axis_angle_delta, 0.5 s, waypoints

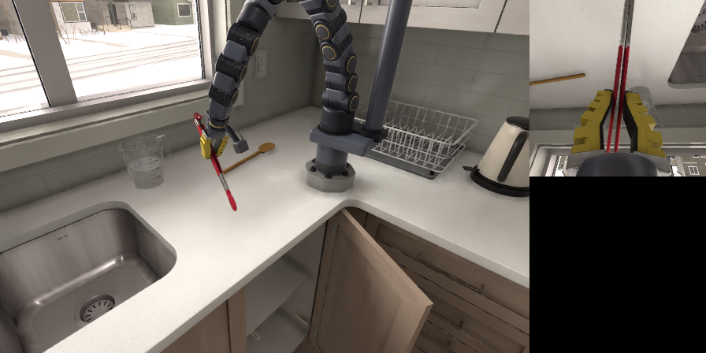R 360 -170 1107, -9 -37 -92, 95 -31 3, 6. Camera 829 341 1441, -69 -51 -51, -60 80 2

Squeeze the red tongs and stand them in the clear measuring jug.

position: 2.1 -7.0 6.7; rotation: -0.95 0.29 0.09 21.7; gripper: 0.7
